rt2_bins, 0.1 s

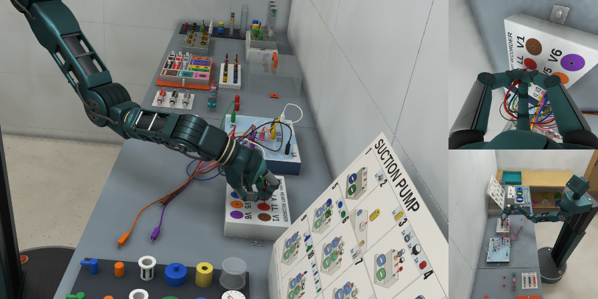R 586 -407 89, 55 23 -81, -72 61 -32, 3, tips 0 -13 151, 3 2 150, -12 7 151. Base. Camera 242 -1289 705, 23 85 -48, 97 -22 9

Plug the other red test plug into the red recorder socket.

0 128 128 127 128 128 128 255 128 128 128 128 128 128 128 128 128 128 128 128
